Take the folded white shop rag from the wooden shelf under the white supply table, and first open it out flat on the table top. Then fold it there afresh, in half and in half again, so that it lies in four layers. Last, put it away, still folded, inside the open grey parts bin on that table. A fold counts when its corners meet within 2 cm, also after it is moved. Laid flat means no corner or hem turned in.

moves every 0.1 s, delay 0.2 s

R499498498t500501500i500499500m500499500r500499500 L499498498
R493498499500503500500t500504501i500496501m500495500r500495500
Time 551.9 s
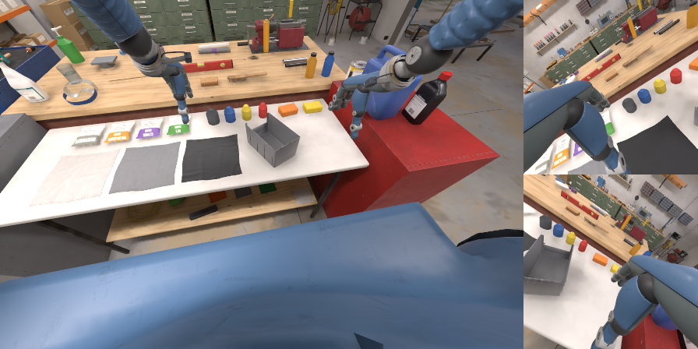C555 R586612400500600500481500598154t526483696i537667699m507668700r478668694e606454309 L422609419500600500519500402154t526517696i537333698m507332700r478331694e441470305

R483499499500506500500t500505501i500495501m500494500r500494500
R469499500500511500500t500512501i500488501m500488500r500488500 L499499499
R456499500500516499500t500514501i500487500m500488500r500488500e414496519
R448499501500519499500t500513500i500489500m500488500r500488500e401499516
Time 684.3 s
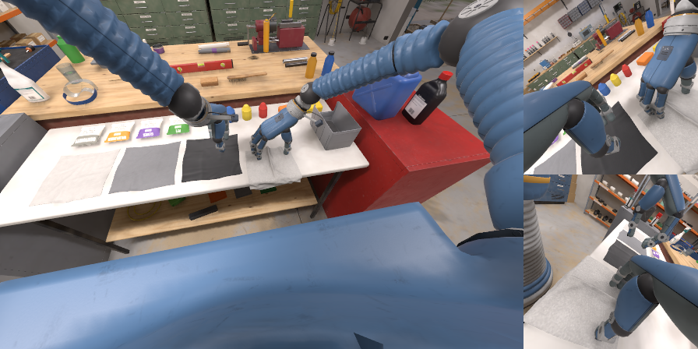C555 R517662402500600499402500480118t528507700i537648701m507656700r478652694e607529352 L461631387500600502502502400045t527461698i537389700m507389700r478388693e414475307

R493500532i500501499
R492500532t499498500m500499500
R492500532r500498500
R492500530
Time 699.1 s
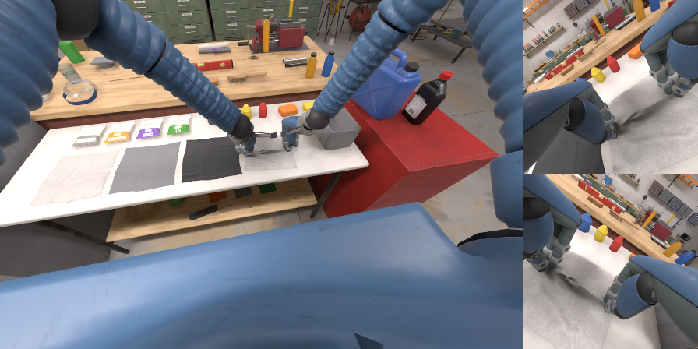C555 R536663411499600501480499598000t526565699i537585701m507581700r478581694e579496348 L486662402500600502514502401000t526436699i537418700m507420699r478419693e434509326

Rt503528489i499483493m501492496 Lt503473490i498517493m501506497
R500500498t503529489 L499499498
R501501498i499486494 L499500498500501500500
Ri499486494
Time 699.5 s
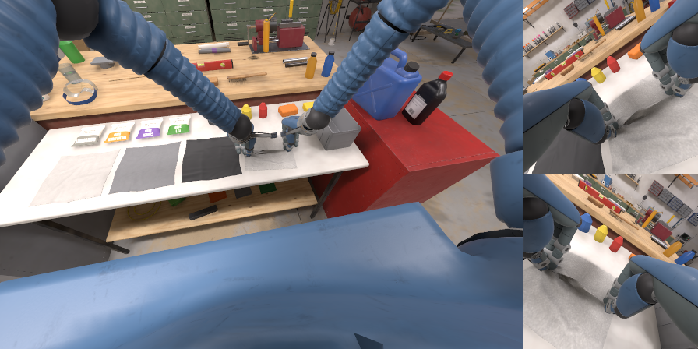C555 R536663411499600501480499598000t526565699i537581700m507578699r478581694e579496348 L486662402500600502514502401000t525433698i537418701m508422698r478419693e434509326

R501502498i499486494
R501503498i499486494
Ri499486494
Ri499486494
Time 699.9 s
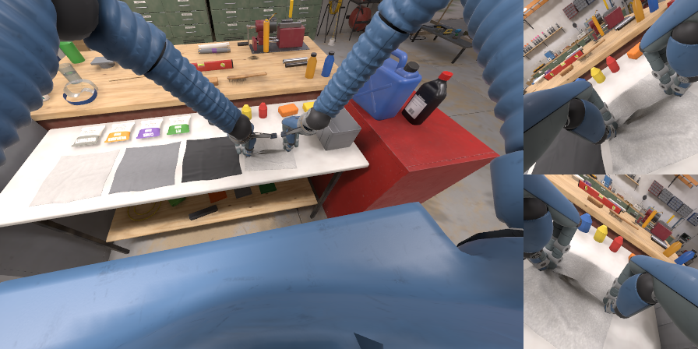C555 R536663411499600501480499598000t526566699i537581700m508578699r478581694e579496348 L486663402500600502513502401000t525433698i536417701m507422698r478419693e434510326

Ri499486494
R501503498
Ri498486494
hold
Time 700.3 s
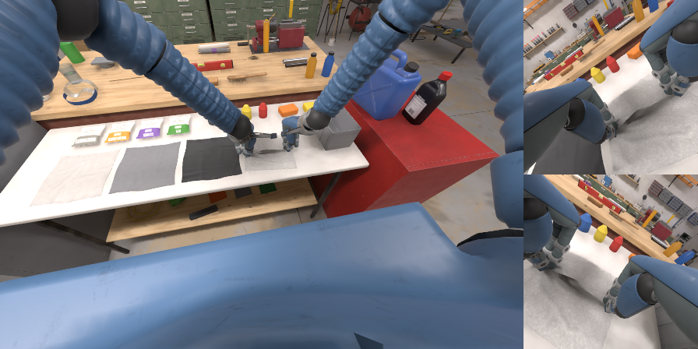C555 R537663411499600501480499598000t526566699i538581700m508578699r478581694e579496349 L486663402500600502513502401000t525433698i536417701m507422698r478419693e434510326

hold
R501498498i499486494 L499494498
R501494498 L499490498
R501487498 L499484498
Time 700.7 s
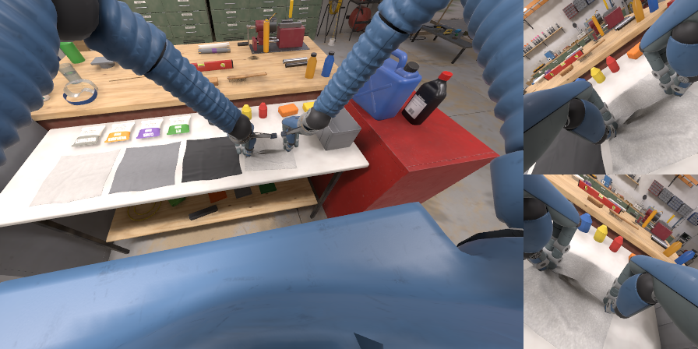C555 R537663411499600501480499598000t526566699i537581700m508578699r478581694e579496349 L486663402500600502513502401000t525433698i536417701m507422698r478419693e434510326

R499481498i499486494 L499481498
R499479498i499486494 L499480498
R499482498i499486494 L499483498
R499489499 L499488499
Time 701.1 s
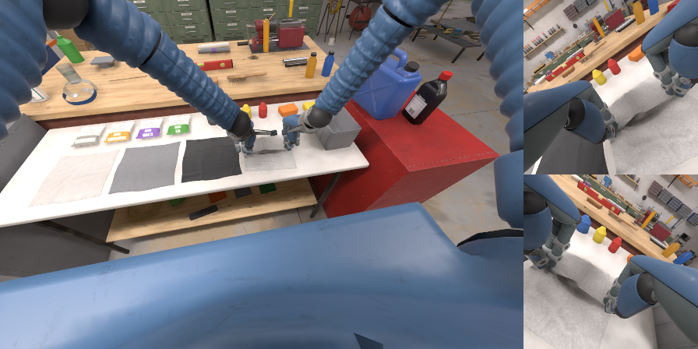C555 R537659410499600501480499598000t525566699i537581700m508578699r478581694e579494347 L486658402500600502513502401000t525433698i536417701m507422698r478419693e434506325

Rt501500499i500503500m499506501r500504500 Lt501501500i501499499m500494501r500496500
Ri500503500
Ri501503500 Lr500497500
Ri501504500 Lt502490497i500507497m500501499
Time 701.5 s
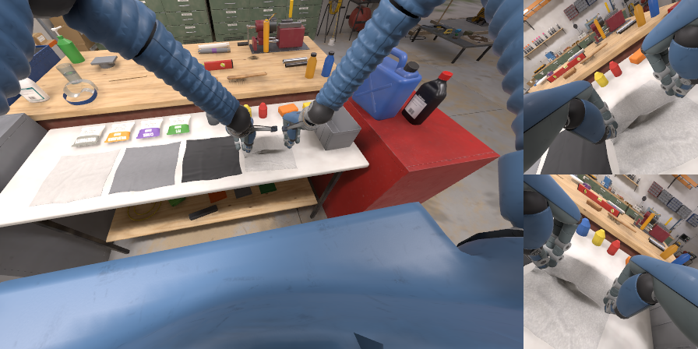C555 R537656411499600501480499598000t525564699i536581700m507580699r478582693e579490346 L486655402500600502513502401000t526433698i537415701m507420699r478417693e434503324

R500497498t502505499i501503500 Lt502488496i499508497
Rt501504499i500504500 Lt502493498i499505498m500501499
Ri500504500 Lt501499500i499502500m500500501
Rt501503499i500504500 Lt501500500i500502500
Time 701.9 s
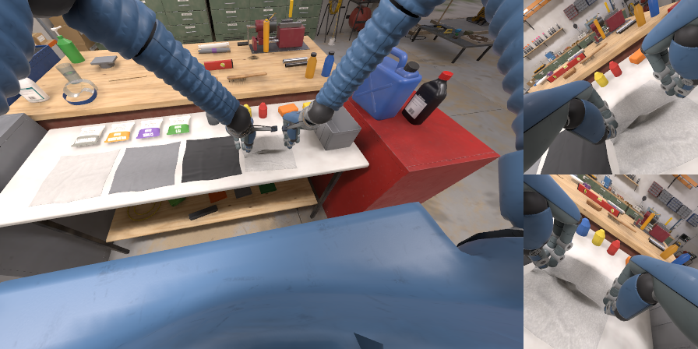C555 R537656410499600501480499598000t525562699i537580700m507584700r478584694e579490345 L486655402500600502513502401000t525432697i537415700m507417699r478415693e434503324

Ri501504500
Ri501504500 Lt501500499i501501499m500500499
Ri501504500 Li500501499
Ri500504500 Lt501499499
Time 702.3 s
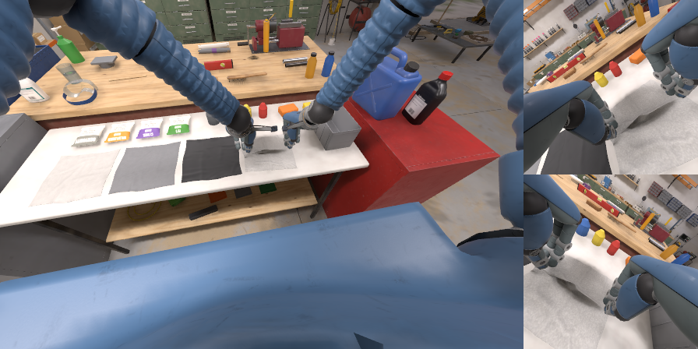C555 R537656410499600501480499598000t525562699i537580700m507584700r478584694e579490345 L486655402500600502513502401000t525434698i537415700m507417700r478415693e434503324

Ri500505500 Lt501497499i500502499
hold
Rt501503499 Lt501497500
Rt501503499i500500499m500499500
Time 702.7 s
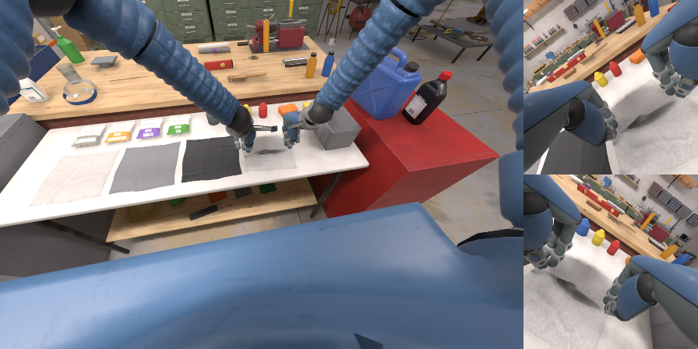C555 R537656410499600501480499598000t525563698i537583701m507584700r478584694e579490345 L486655402500600502513502401000t525434697i537415700m507417699r478415693e434503324

Rt501508498i500496499m501498499
R499497499t501502498i500499499m500502499r500504500 L499500500t501501500i500499500m500498501r500498500
R499496499t501498500i500501500m500503500r500503500 L499501501t501503500i500498500m500497501r500497500
R499494499t500486501i500506499m500511501r500511500 L498502502t501513500i500485502m500487501r500489500
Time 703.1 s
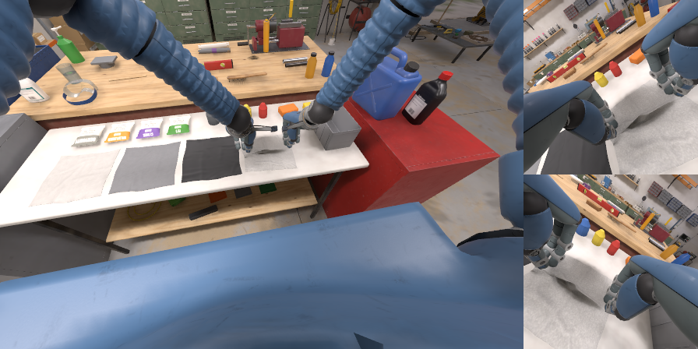C555 R537656410499600501480499598000t525567697i538585700m507583699r478584694e579490345 L486655402500600502513502401000t525434698i538415700m507417699r478415693e434503324

R499494499t501483501i501519501m500518501r500519500 L499502503t502514500i500484500m500482500r500490499
Rt500474501i500526501m500525501r500516500 L499501502t500517500i499484500m500486499r500489500
Ri500521500m500518500r500512500 Lt500510500i499494499m500492500r500490501
Rr500510500
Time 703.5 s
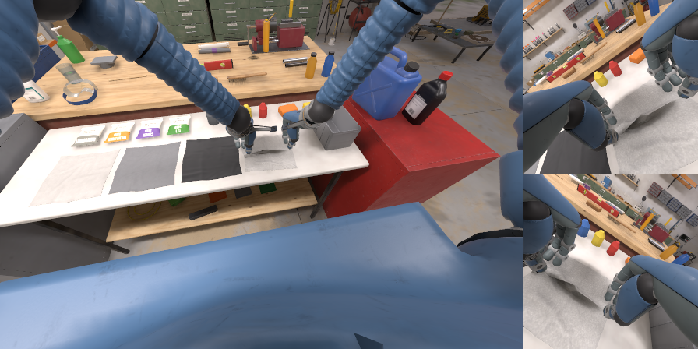C555 R537655411499600501480499598019t526552698i538597700m507598700r478600693e578489345 L486656403500600501513501401019t527446698i538401700m507402699r478405693e434504324

Ri499503500
Rt501500500i499500500
hold
R500498498 L499499499
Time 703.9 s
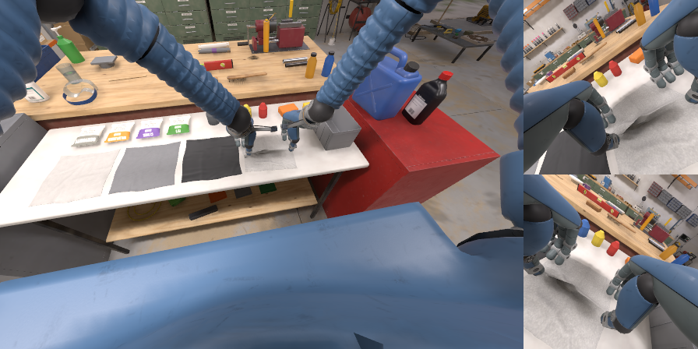C555 R537654411499600501480499598049t526537698i537613700m507612700r478612693e578489345 L486656403500600502513502401031t527454698i537397700m507397699r478397694e434504324

L499502499
L499505498
L499509498
L499510498
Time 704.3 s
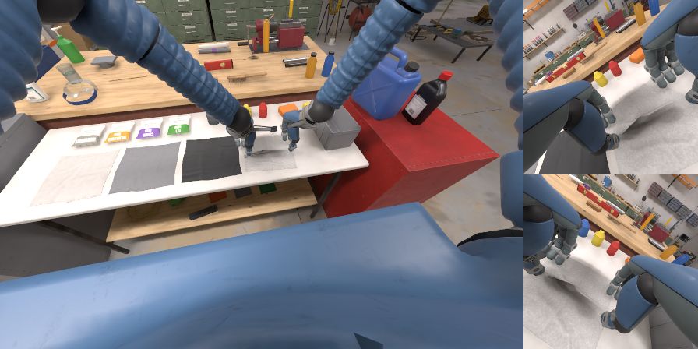C555 R537654410499600501480499598048t526538698i537612700m507612700r478613693e578489345 L486657403500600502513502401031t527454698i537397700m507397700r478396694e434505324

L499509499
L499506498
hold
hold
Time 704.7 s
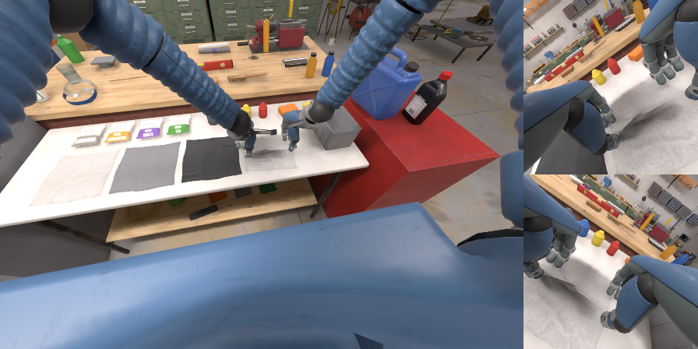C555 R537654410499600501480499598048t526538698i537612700m507612700r478613693e578489345 L486660403500600501513501401031t527454698i537397700m507397700r478396694e434507325

hold
R499498499 L498503499
L498506500
L498506500
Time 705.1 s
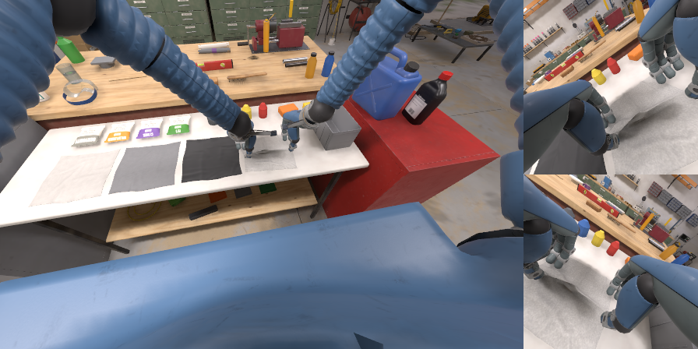C555 R537654410499600501480499598048t526538698i537612700m507612700r478613693e578489345 L486661403500600502513502401031t527454698i537397700m507397700r478396694e434508325

hold
L499500498
hold
Lt500500501
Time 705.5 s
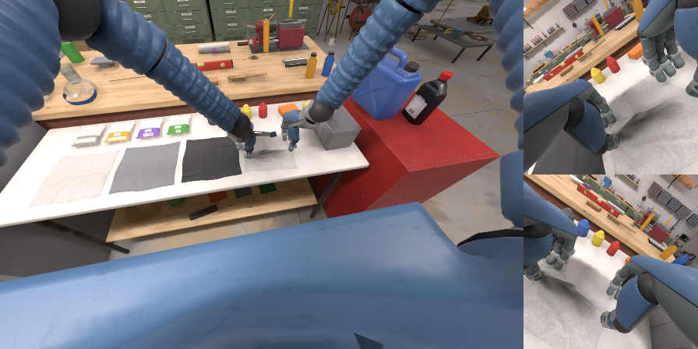C555 R537654410499600501480499598048t526538698i537612700m507612700r478613693e578489345 L486663404500600502513501401031t527454698i537397700m507397700r478396694e435510326

hold
hold
hold
Lt500504500i500498500m500497500r500497500
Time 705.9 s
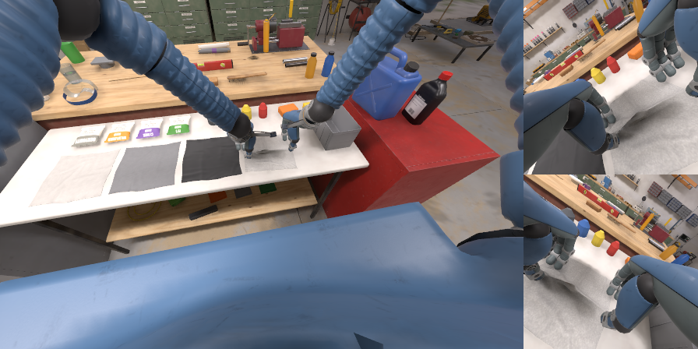C555 R537654411499600501480499598048t526538698i537612700m507612700r478613693e578489345 L486663404500600502513501401030t527453698i537397700m507397700r478396694e434510326

hold
Lt500505500
hold
Lt500506500i500497500m500497500r500497500
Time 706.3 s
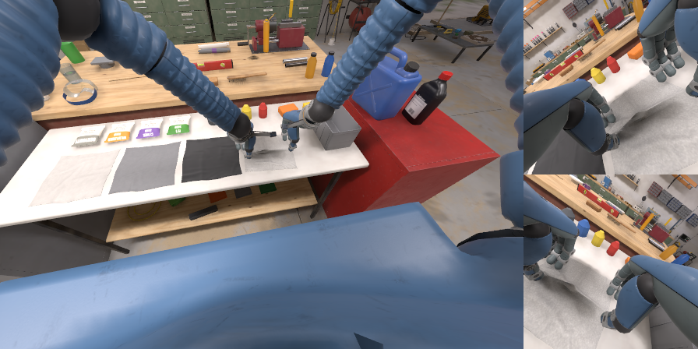C555 R537654411499600501480499598048t526538698i537612700m507612700r478613693e578489345 L486663404500600501513501401034t526455698i537395700m507395700r478394694e434510326

Lt500506500
hold
hold
Lt500505500i500497500m500497500r500497500
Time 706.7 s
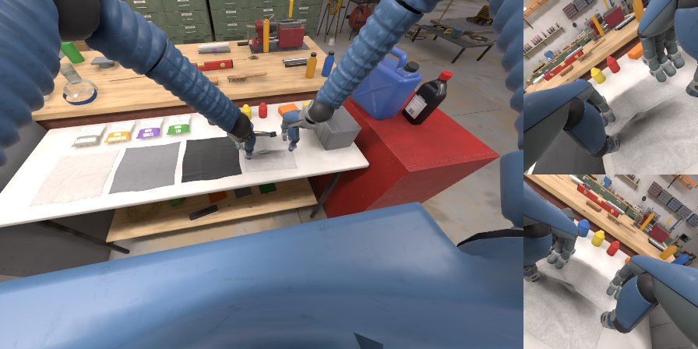C555 R537654410499600501480499598048t526538698i537612700m507612700r478613693e578489345 L486663404500600501513501401042t526460698i537392700m507392700r478391694e434510326

hold
Lt500507501i500496500m500496500r500496500
L499500497i500497500m500497500
Lt500507501i500495500m500496500r500496500
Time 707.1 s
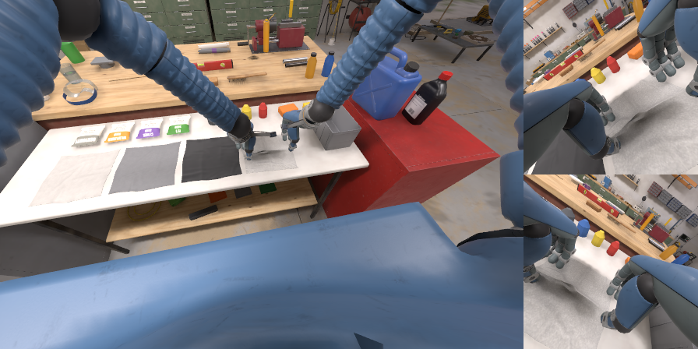C555 R537654410499600501480499598048t526538698i537612700m507612700r478613693e578489345 L486663404500600501513501401048t526464698i537389700m507389700r478388694e434510326

Lm500497500
Li500498500
Lt501503500
Lt501505500i500498500m500497500r500497500
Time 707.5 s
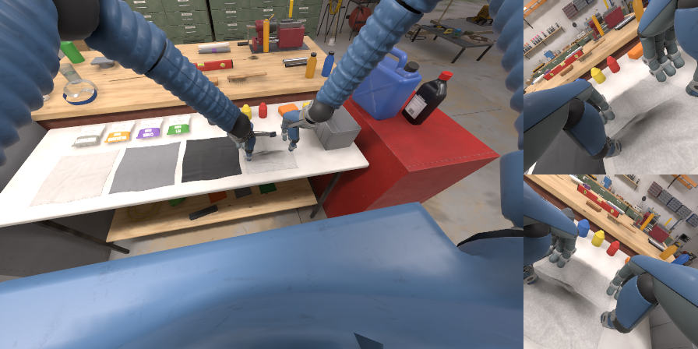C555 R537654411499600501480499598048t526538698i537612700m507612700r478613693e578489345 L485663403500600501513501401058t526468698i537384700m507385700r478384694e434510326

hold
Li500498500
Lt500502500
L500500497t500504500i500497500m500497500r500497499
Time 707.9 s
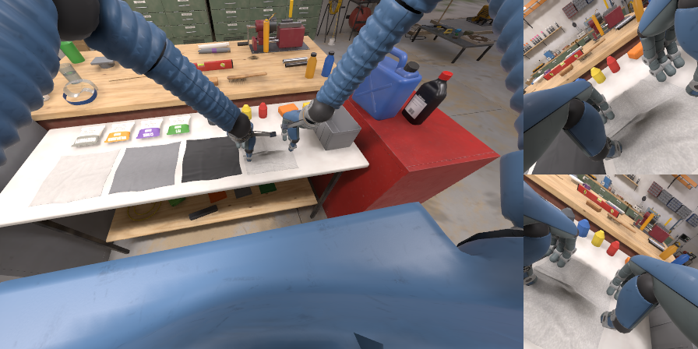C555 R537654411499600501480499598048t526538698i537612700m507612700r478613693e578489345 L485663403500600501513501401063t527471698i537383700m507382700r478381694e434510326

hold
Lr500498500
Lt501502500
Lt501504500i500497500m500498500r500497500
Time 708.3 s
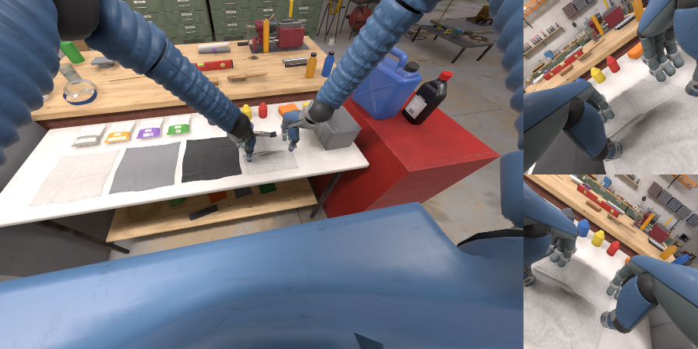C555 R537654410499600501480499598048t526538698i537612700m507612700r478613693e578489345 L486663403500600501513501401068t526473698i537380700m507379700r478379693e434510326

hold
Lm500498500r500498500
hold
Lt500504500i500497500m500497500r500497500
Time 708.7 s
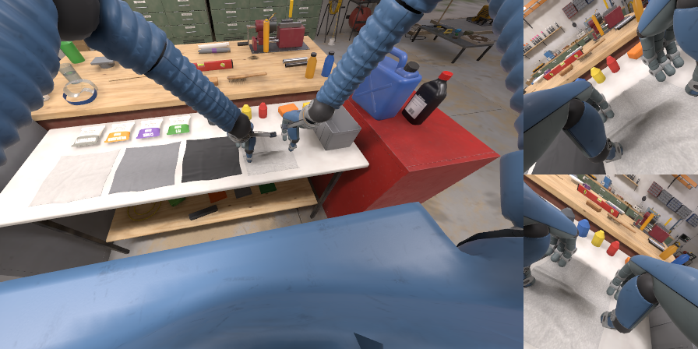C555 R537654410499600501480499598048t526538698i537612700m507612700r478613693e578489345 L486663403500600501513501401073t527476698i537377700m507377700r478376693e434510326

hold
Lr500498500
hold
Lt500503500i500497500m500497500r500498500
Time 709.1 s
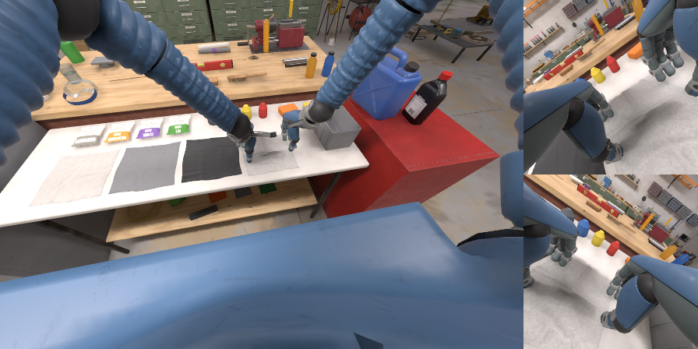C555 R537654410499600501480499598048t526538698i537612700m507612700r478613693e578489345 L486663403500600501513501401078t527478698i537375700m507375700r478373694e434510326

hold
Lr500498500
hold
Lt500504500i500498500m500497500r500497500
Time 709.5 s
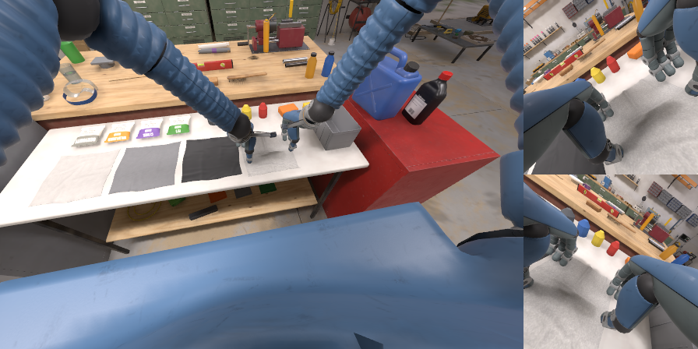C555 R537654410499600501480499598048t526538698i537612700m507612700r478613693e578489345 L486663403500600501513501401082t527480698i537372700m507372700r478372694e434510326

L499500497
hold
hold
hold
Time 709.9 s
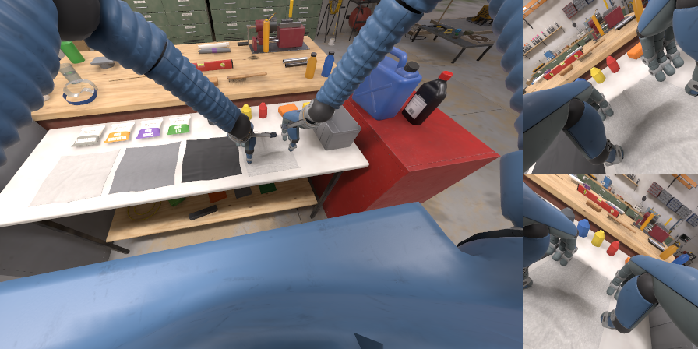C555 R537654410499600501480499598048t526538698i537612700m507612700r478613693e578489345 L486663403500600501513501401086t526482698i537370700m507370700r478369694e434510326

hold
L499498499t500501500
L499495499
L500490498t500496501i500501500m500501500r500506500
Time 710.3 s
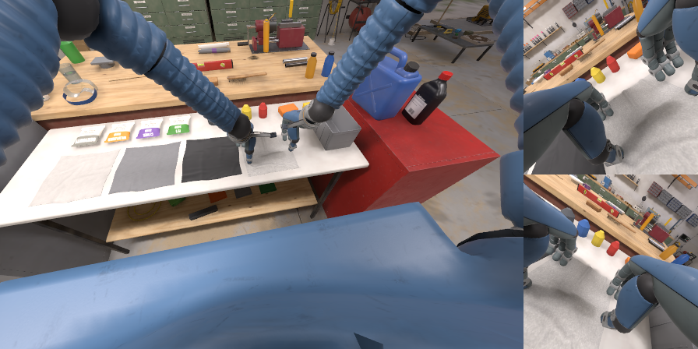C555 R537654410499600501480499598048t526538698i537612700m507612700r478613693e578489345 L486663403500600501513501401087t526483698i537370700m507369700r478369694e434510326

L500485498t500490500i500505500m500503500
L500482497t501482499i499509499m500505499
L499482497t501475497i499514499m500508499r500503500
L500485496t500498500i500505500m500506500r500507500
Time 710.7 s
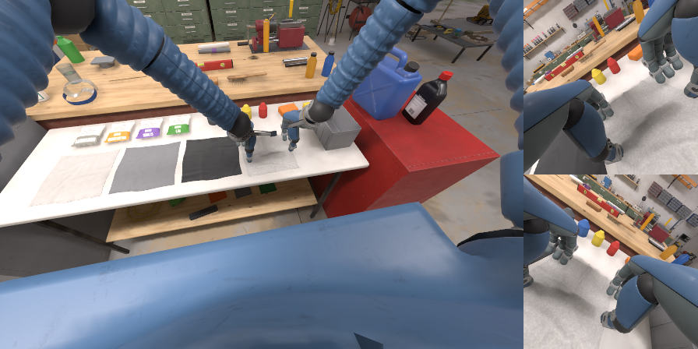C555 R537654410499600501480499598048t526538698i537612700m507612700r478613693e578489344 L486660403500600502513502401079t526477698i537373700m507371700r478374694e434508325

L500488497t499501501i500504500m500511500r500512500
L500491497t499503502i500504501m500511501
Lt500499500i500504500m500505500r500505500
Lt500497500i500505500m500504500r500502500
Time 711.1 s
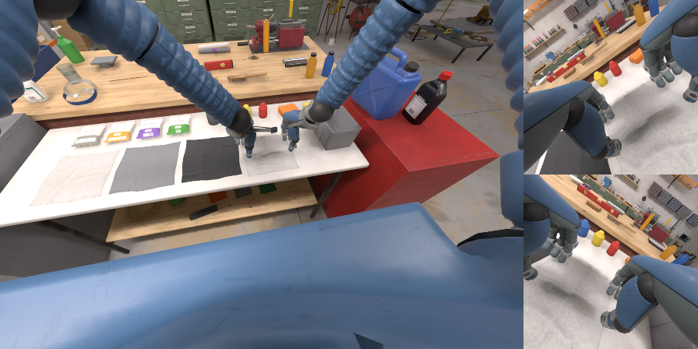C555 R537654410499600501480499598048t526538698i537612700m507612700r478613693e578489345 L486656402500600502513502401059t526467698i537382699m507382699r478384694e434504324

Lt500497499
Lt500491499i500505499m500504499
Lt500499500i500501500m501500500
Lt500496500i500503500m500501500
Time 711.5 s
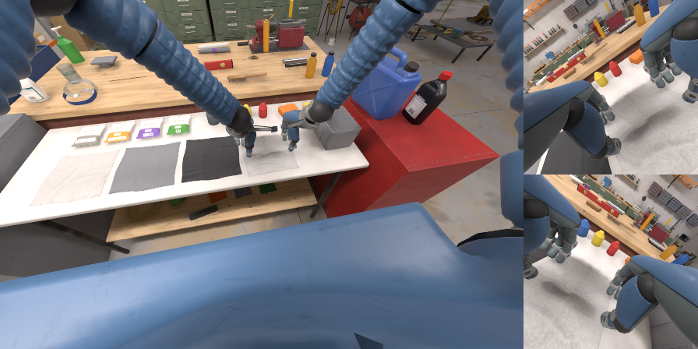C555 R537654410499600501480499598048t526538698i537612700m507612700r478613693e578489345 L486655402500600502513502401049t526463698i537388700m507388699r478387694e434503324

R497501497500498500500 L498500495500499500500t500503501i500498501m500499501
R495505496500495500500 L498503491500498500500
R495511495 L498509490
R496514496501496500500 L498513491
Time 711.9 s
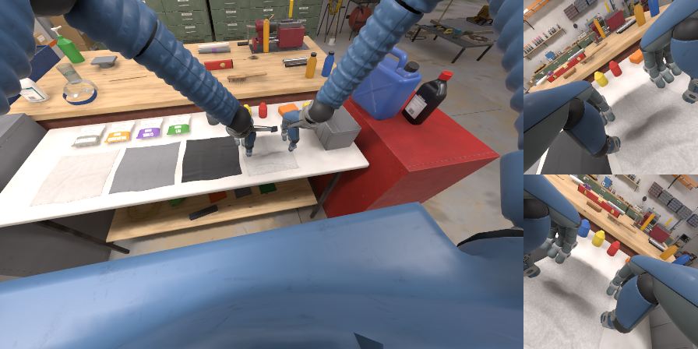C555 R536655410499600501479499598048t526538698i537612700m507612700r478613693e578489345 L486655401500600502514502401046t526460698i537389700m507388700r478387694e434503324

R497514497 L498514495
R498511498 L498511497e500518506
R499506498500500500500 L499506499e500513504
L499502498e500510503
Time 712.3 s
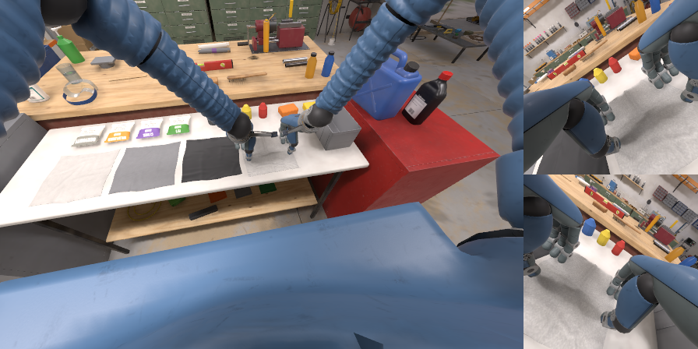C555 R535660409500600502474498597048t526538698i537612700m507612700r478613693e580493347 L486660399500600502515502401048t526462698i537388700m507388700r478387694e434505324

Le501507502
hold
hold
hold
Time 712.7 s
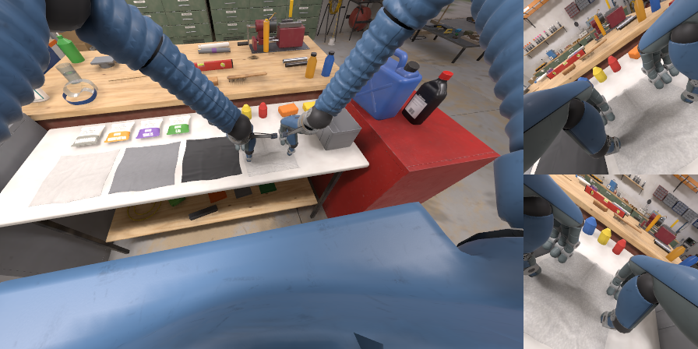C555 R535661409499600501474499597048t526538698i537612700m507612700r478613693e580495347 L486661399500600502515502401048t526462698i537388700m507388700r478387694e434507325

R499503500 L499503499
R499506500 L499506499
R499506500 L499507499
hold
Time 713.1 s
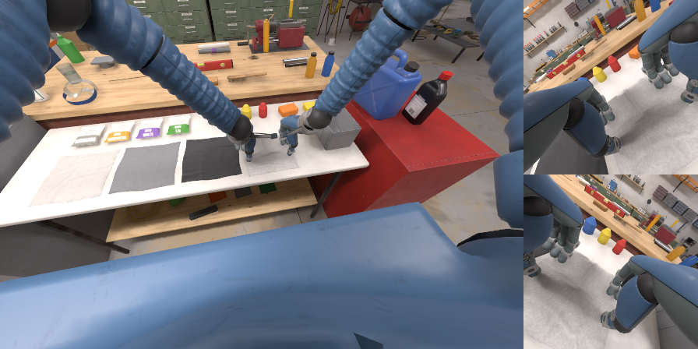C555 R535661409499600501474499597048t526538698i537612700m507612700r478613693e580495348 L486661399500600501515501401048t526462698i537388700m507388700r478387694e434507325

hold
hold
hold
hold
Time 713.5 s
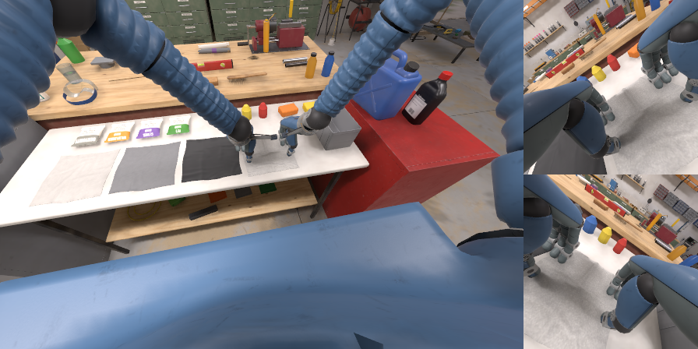C555 R535662410500600501474499597048t526538698i537612700m507612700r478613693e580496348 L486663399500600501515501401048t526462698i537388700m507388700r478387694e434508326

hold
Rt500503500m500499500r500494500 Lt500497499i500503499m500501499r500507500
Rt500506499i500497500m500498500 Lt500494499i500504499m500502499
Rt501510498i500495499m500497499 Lt501492499i500505499m500503499
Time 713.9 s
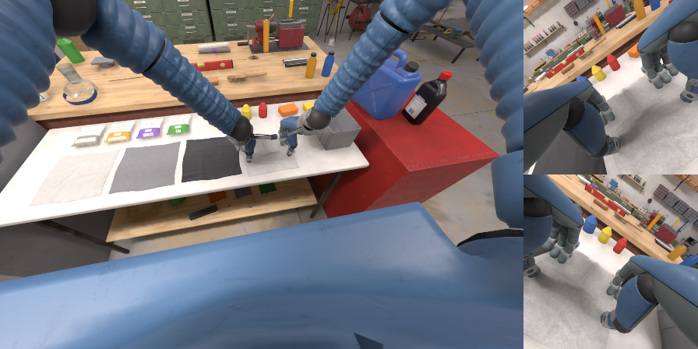C555 R535662410500600501474499597048t526538698i537612700m507612700r478613693e580496348 L486663399500600501515501401048t526462698i537388700m507388700r478387694e434508326

Rt501509498i500495499m500497499r500498500 Lt501491499i500504500
Rt501511498i500494499m500496499r500498500 Lt501487498i500506499m500503500
Rt500509498i500495499 Lt501486497i500507498m500504499r500501500
Rt500507499m500497500 Lt500491498i500506499m500504500r500503500
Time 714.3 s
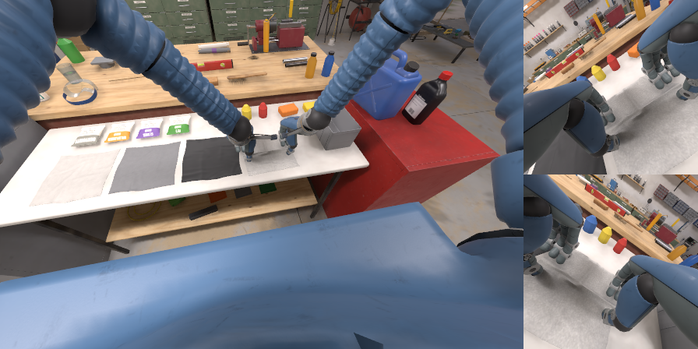C555 R535663410500600501474499597035t527547696i537607699m507609699r478607693e580496348 L486663399500600501515501401036t527454697i537394699m507391699r478394694e434509326

Rt500503500i500498500m500498500r500498500 Lt500499500i500503500m500503500r500504500
Rt499488503i500504502m500502501r500503500 Lt499505501i500499501
Lt499506502r500503500
Rt499491502i500502501m500500501r500501500
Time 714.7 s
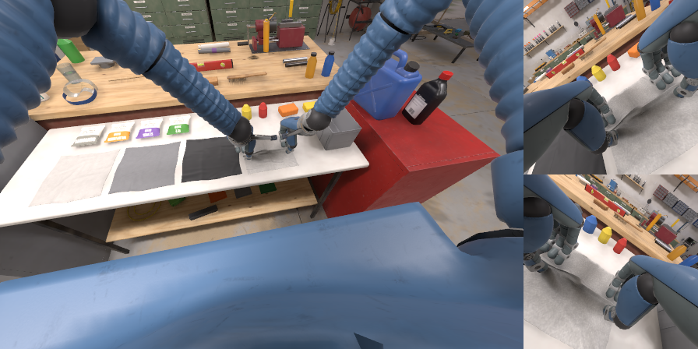C555 R535663410499600501474499597023t527555695i537603698m507605699r478605693e580497348 L485663399500600501515501401021t528444695i537400698m507395699r478397694e434509326

Rt500497501m500501500r500497500 Lt500504502i500499501
Rt500503500i500498500m500499500r500494500 Li500499501m500500501r500501500
Rt500506499i500497499 Lt500503501
Rt501510498i500495499m500497499 Lt500499500i500502500m500502500r500502500
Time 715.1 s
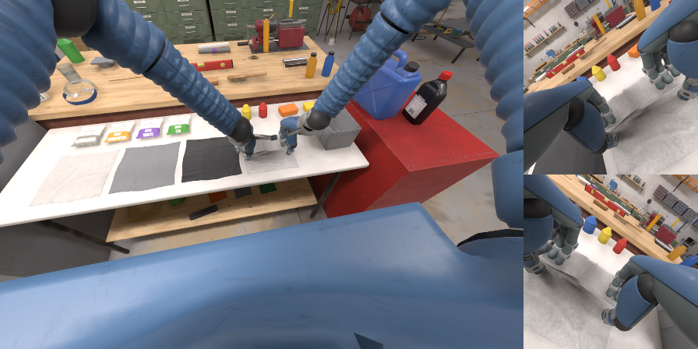C555 R535663410499600501474499597035t526545698i537606700m507607699r478605693e580496348 L486663399500600502515501401027t527449697i537398699m507395699r478400693e434509326

Rt501513497i500493498m500496499
Rt502517495i500490497m500494498r500499500 Lt500495499i500504499m500503499
Rt501515496i500491498m500495499 Lt501490497i500506498m500504499r500501500
Rt501511497i500493499m500496499r500498500 Lt501489497i500507498m500504499r500501500
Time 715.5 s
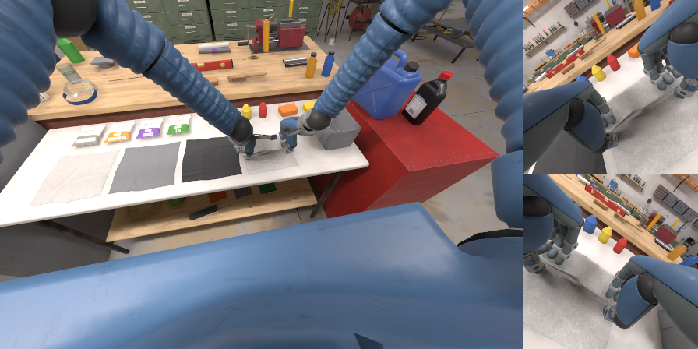C555 R535663410499600501474499597019t527557695i537600698m507604698r478602693e580497348 L486663399500600501515501401025t527449697i537399699m507397699r478401693e434509326

Rt500506498i500496499m500497499r500497500 Lt501486496i500508498m500505499
Rt500504499i500496499m500496499r500496500 Lr500501500
Rt500502500i500497500m500497500 Li500504499m500503499r500502500
Rt500504499i500496499 Lt501494498i500504499m500503499r500503500
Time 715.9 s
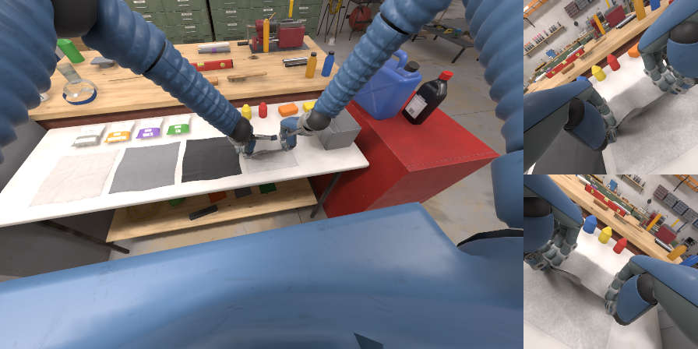C555 R535663410499600501474499597001t528569692i537592697m507598697r478599693e580497348 L485663399500600501515501401004t528435693i536408697m507402698r478402693e434509326

Rt500505499i500495499m500498500r500498500 Lt500496499
Rt500507498i500494498m500497500r500498500 Lt501494499i500504499m500503500r500502500
Rr500498500 Li500505499m500503500
Rt500507498i499493498m500497500r500498500 Lt501494498r500502500
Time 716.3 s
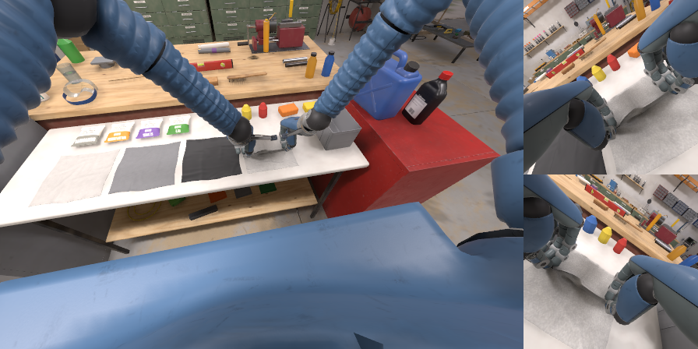C555 R535663410499600501474499597000t528569693i537592697m507595697r478596693e580497348 L485663399500600502515501401000t528431692i537410696m507405697r478405693e434509326

Ri499492498r500498500 Lt501493498i500507499m500503500r500502500
Rt501508498 Lr500503500
Ri500491498m500498500r500498500 Lt501492498i500507498m500502500
Rt501509497i500490497 Li500508498m500502500r500503500
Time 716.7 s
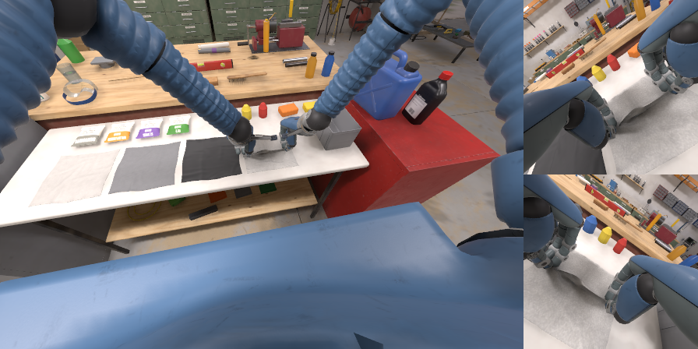C555 R535663410499600501474499597000t528570693i536592698m507592697r478594693e580497348 L486663399500600502515501401000t528430693i537411698m507409697r478407693e434509326

Ri500490497r500498500 Lt500494498i500507498
Rt501508497m500499500r500498500 Lt500495499r500502500
Rt500506498i500492497 Lt500497499i499506498r500502500
Rt500505499i500492498 Lt500498500i499504499m500500501
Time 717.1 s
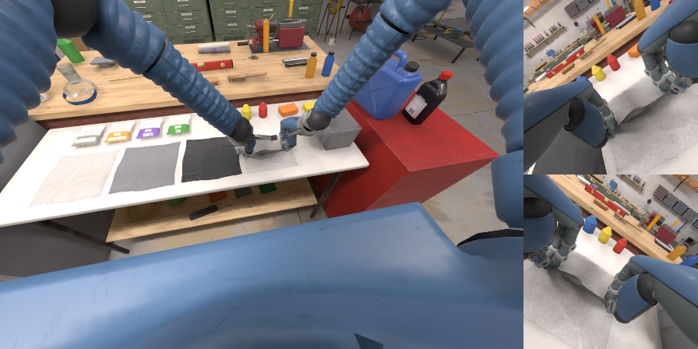C555 R535663410499600501474499597000t528570694i537592698m507590697r478592693e580497348 L486663399500600502515501401000t528430693i537411698m507411697r478410693e434509326

Rt500504499i500493498m500501500 Lt500499500
Lt500500501i500503500m500499501
Rt500499500i499496499m500502501r500501500 Lt500503501i500501500r500498500
Rt499492502i499500500m500503502r500503500 Lt499508502i500497500m500497501r500495500
